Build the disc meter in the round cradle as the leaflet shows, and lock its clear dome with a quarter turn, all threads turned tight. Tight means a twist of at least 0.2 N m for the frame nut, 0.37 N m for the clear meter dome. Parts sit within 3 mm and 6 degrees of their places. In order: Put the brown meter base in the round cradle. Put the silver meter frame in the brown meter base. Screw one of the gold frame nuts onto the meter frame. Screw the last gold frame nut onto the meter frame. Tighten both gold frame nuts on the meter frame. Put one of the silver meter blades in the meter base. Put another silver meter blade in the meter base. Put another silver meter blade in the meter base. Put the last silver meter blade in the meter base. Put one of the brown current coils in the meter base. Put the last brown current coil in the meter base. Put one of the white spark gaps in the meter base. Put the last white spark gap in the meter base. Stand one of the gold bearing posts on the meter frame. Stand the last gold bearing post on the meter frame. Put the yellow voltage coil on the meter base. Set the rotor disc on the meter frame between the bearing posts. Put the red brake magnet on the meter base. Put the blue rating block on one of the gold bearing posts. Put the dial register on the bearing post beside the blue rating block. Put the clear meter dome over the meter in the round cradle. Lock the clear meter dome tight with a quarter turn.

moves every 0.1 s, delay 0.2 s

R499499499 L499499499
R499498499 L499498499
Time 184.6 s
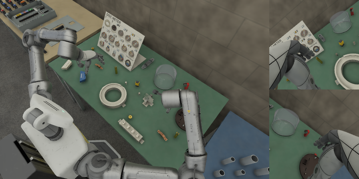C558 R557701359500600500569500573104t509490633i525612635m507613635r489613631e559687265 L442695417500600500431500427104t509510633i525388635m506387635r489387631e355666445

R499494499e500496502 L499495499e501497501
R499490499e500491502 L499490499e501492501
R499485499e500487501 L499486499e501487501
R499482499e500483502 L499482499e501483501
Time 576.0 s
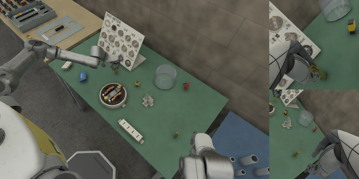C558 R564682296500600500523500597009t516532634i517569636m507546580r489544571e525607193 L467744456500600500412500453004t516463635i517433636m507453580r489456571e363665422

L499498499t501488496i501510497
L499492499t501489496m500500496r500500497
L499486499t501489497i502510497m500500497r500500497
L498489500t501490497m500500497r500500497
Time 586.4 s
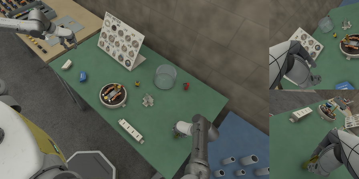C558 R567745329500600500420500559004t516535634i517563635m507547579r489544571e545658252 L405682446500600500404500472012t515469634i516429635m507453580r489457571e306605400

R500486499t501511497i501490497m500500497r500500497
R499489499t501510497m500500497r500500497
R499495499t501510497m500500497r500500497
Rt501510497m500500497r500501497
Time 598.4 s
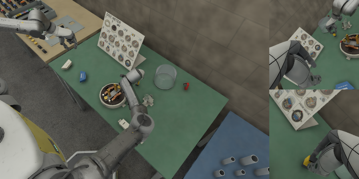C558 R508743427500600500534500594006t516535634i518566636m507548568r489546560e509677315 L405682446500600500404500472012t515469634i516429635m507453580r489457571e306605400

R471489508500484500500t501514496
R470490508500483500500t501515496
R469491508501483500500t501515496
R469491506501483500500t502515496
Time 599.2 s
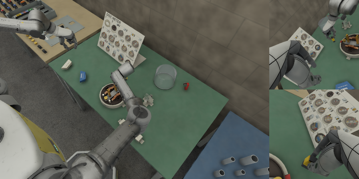C558 R485736433501600501493499600006t516535635i518566636m507548568r489546560e506670321 L405682446500600500404500472012t515469634i516429635m507453580r489457571e306605400

R474491488501485500500
R475491484501485500500
R476492481500484501500
R477492478500483501500
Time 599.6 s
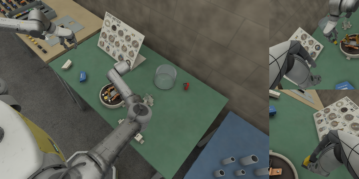C558 R473733431500600502470498595006t516535634i518566636m507548568r489546560e507667322 L405682446500600500404500472012t515469634i516429635m507453580r489457571e306605400

R478493476500483501500
R478495475500483501500
R479498477499485501500
R483502480499488500500e502496500
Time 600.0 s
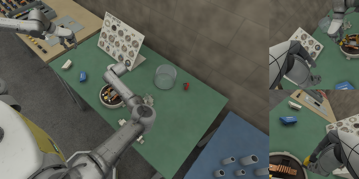C558 R463730423499600503447497585006t516535634i518566636m507548568r489546560e511665320 L405682446500600500404500472012t515469634i516429635m507453580r489457571e306605400

R487506484500491500500
R492509490
R496508494499498501500
hold
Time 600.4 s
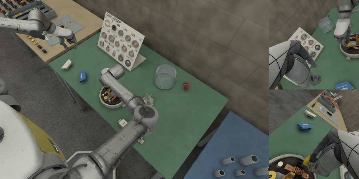C558 R455731415499600503432497574006t516535634i518566636m507548568r489546560e513664318 L405682446500600500404500472012t515469634i516429635m507453580r489457571e306605400

R499499498500500500500
hold
hold
R500500498
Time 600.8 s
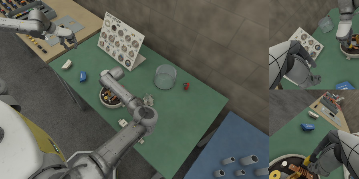C558 R454734414498600502431497573006t516535634i518566636m507548568r489546560e513666318 L405682446500600500404500472012t515469634i516429635m507453580r489457571e306605400

R501501499501500501500
R501502499
R500503499
R499504499
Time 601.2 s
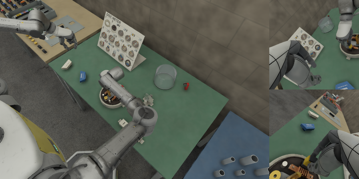C558 R454734414498600503431497573006t516535634i518566636m507548568r489546560e513666318 L405682446500600500404500472012t515469634i516429635m507453580r489457571e306605400

R500503498
R500503498
R500503498
R500503498
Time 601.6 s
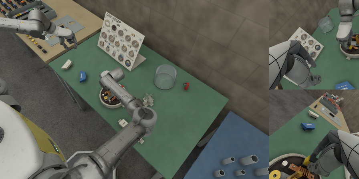C558 R454736414497600503431496572006t516535634i518566636m507548568r489546560e512668318 L405682446500600500404500472012t515469634i516429635m507453580r489457571e306605400

R500503498
R500502498
hold
hold
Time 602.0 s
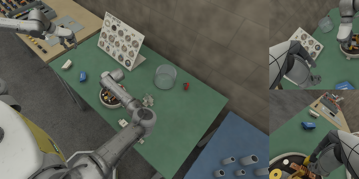C558 R454738414497600503431496573006t516535634i518566636m507548568r489546560e511669318 L405682446500600500404500472012t515469634i516429635m507453580r489457571e306605400

R500500499t502507498i501492497
Rt500499500i500499500
Ri500501500
Ri500501500
Rt500499500i500501500
R500499498i500501500
Rt499495500i499505500m500500501r500500501
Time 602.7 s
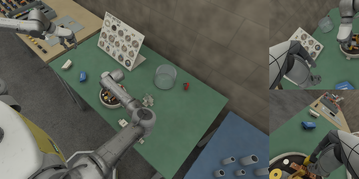C558 R454739414498600503431496573009t516533634i518567636m507548568r489546560e511669318 L405682446500600500404500472012t515469634i516429635m507453580r489457571e306605400

Rm500499506r500498505
Rt500497500m500498508r500497507
Rm500499507r500498507
Rm499501504r500500506
Rm499501504r500500504
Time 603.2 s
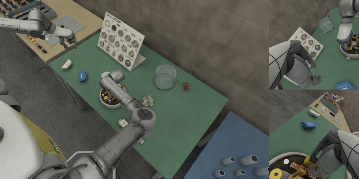C558 R454739414497600503431496573015t515528634i517572636m507547573r489544565e511669318 L405682446500600500404500472012t515469634i516429635m507453580r489457571e306605400

R500496498m500500502
R500491498t500501500m500500502
R500487498m500500502
R500485498
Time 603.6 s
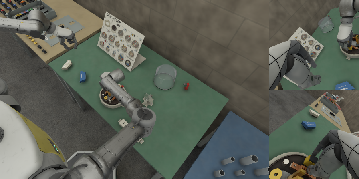C558 R454738414497600503431496573015t515528634i517573636m507547578r489543571e511669318 L405682446500600500404500472012t515469634i516429635m507453580r489457571e306605400

R500488498
hold
hold
hold
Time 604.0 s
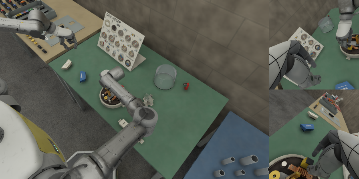C558 R454733414498600503431496573015t515529634i517573636m507547580r489543571e513666318 L405682446500600500404500472012t515469634i516429635m507453580r489457571e306605400

R500491499t501504500i500494499
R500484499t501505500i500493499
R500479498t501505500
R500479498t500503499
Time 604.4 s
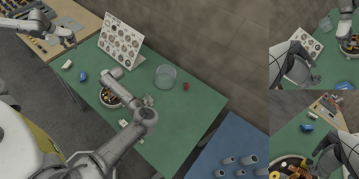C558 R454732414498600503431496573013t515530634i517572636m507547580r489543571e513666318 L405682446500600500404500472012t515469634i516429635m507453580r489457571e306605400

R500482498t501507498i501493498m500500498r500500498
R499486498t499500500i500501500m500500501r500500501
R499492498t500504499i500497499m500500499r500500499
Rt500507498i501494498m500500497r500501497
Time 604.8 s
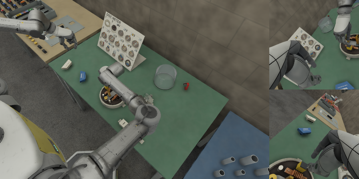C558 R455724414498600503431496573004t516536634i517565635m507547580r489543571e515661318 L405682446500600500404500472012t515469634i516429635m507453580r489457571e306605400

Rt501512496i502489496r500500497
Rt500509497i501491497m500500497r500500497
Rt498492503i498509503m500500504r500500503
Rt499495502i499506502m500500502r500500502 B505501505
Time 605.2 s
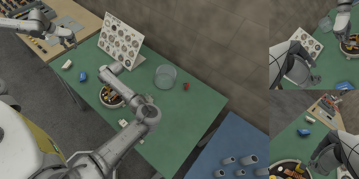C558 R454722414498600503431496573000t518543632i518558632m507547577r489544568e515660318 L405682446500600500404500472012t515469634i516429635m507453580r489457571e306605400

Rt499492503i499507503m500500502r500500504 B514503513
R501499500t499496501m500500501 B524505523
Rr500500501 B532507531
B540508538
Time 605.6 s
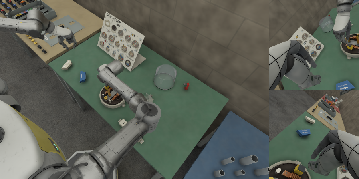C558 R453721416498600503430496571001t517538634i517564635m507547579r489543570e516661323 L403681447500600500405500470012t515469634i516429635m507453580r489457571e305605401

B545510543
B548511547
R499498497 B549511548
B548511547
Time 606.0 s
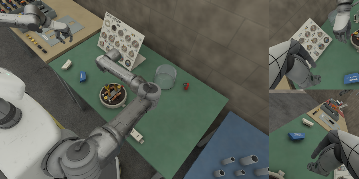C558 R446722437497600503423496563005t516535634i517565636m507547580r489543571e518660350 L393682463500600500409500460012t515469634i516429635m507453580r489457571e300606405

B545510544
B541509540
B534507533
B526506525
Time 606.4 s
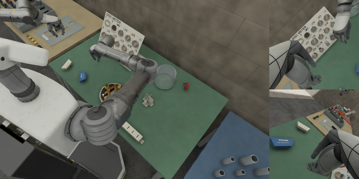C558 R433722461497600502415496552005t516535634i517565636m507547580r489543571e517660385 L376682479500600500415500447012t515469634i516429635m507453580r489457571e293605408

B517504516
hold
hold
hold
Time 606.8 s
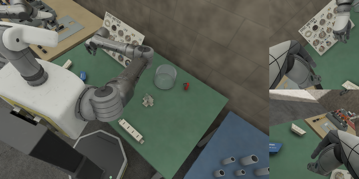C558 R424722475497600502411496545005t516535634i517565636m507547580r489543571e514660405 L366682488500600499420500441012t515469634i516429635m507453580r489457571e288605410

R509498489 B501500500
R518500483500498500500
R529502478500494501500
R536501472500490501500
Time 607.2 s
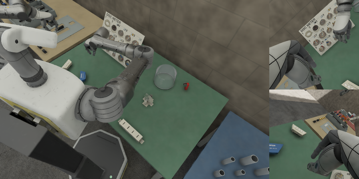C558 R425721472497600502411496545005t516535634i517565636m507547580r489543571e516660404 L366681487500600500420500441012t515469634i516429635m507453580r489457571e289605411

R541499466500486501500
R543499463500483501500
R543500464500483501500
R543500465499483501500
